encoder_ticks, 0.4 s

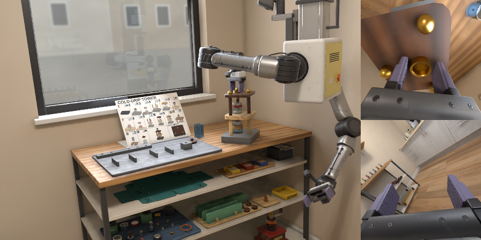R joints -29 -6 -58 58 -60 44 -129, -98 238 682, -7 100 5, 85 8 -52, 94. L joints 100 7 -95 97 99 -85 -10, 448 -74 1093, 0 0 -100, 99 -16 0, 49. Torso joints 451. Base. Camera -512 1635 1344, 62 -76 -21, -78 -62 -6
1722,1984,1393,2706,1366,2550,577,94,3181,2131,969,3152,3172,1080,1932,49,451,0,0,2048

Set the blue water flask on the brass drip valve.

1723,1984,1393,2705,1366,2550,576,94,3207,2148,1001,3120,3203,1051,1935,75,451,0,0,2048
